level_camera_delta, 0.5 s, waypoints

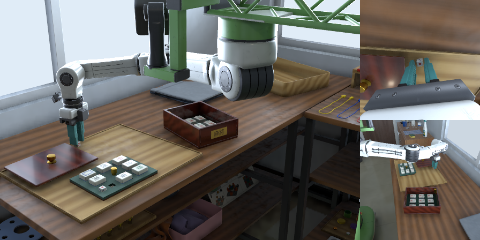R -357 641 1415, 0 100 0, 43 0 90, 24. Base. Camera 675, 0 38 93, 100 1 0

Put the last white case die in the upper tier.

R500507500500501500483 B500500500
